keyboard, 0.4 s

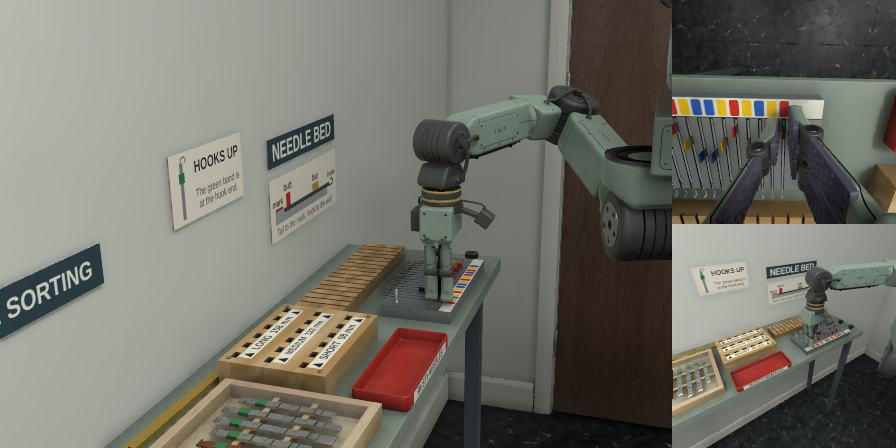R 158 477 1242, 0 100 0, -35 0 -94, 8. Base. Camera 523, -1 28 96, 100 3 0

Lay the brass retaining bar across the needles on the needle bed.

> a20 r27 s15 e4 z14
